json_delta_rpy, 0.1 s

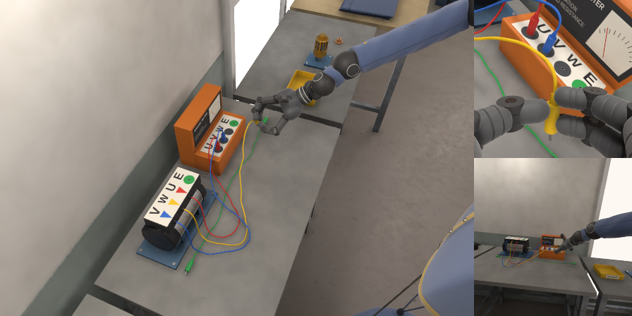R 855 -75 132, 53 59 -60, 85 -40 35, 4, tips 0 -15 159, 15 10 161, -15 14 161. Camera 196 654 1099, 47 -44 -76, -70 -71 -2

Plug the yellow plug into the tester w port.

{"arm": {"position": {"x": 11.9, "y": 11.2, "z": 3.2}, "rotation": {"roll": 6.7, "pitch": -0.9, "yaw": -1.7}, "grip": 0.00}}
